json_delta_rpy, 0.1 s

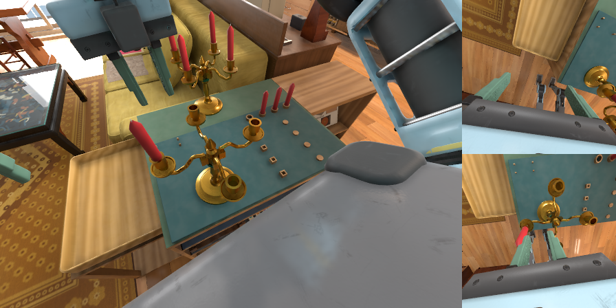R 469 -62 368, -1 -5 -100, 1 -100 4, 34. L 473 225 306, 0 0 -100, 0 -100 0, 110. Base. Head -32 54. Camera 198 -39 529, 50 -31 -81, -53 -85 0

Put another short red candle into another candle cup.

{"right": {"position": {"x": 8.1, "y": -20.6, "z": -9.8}}}
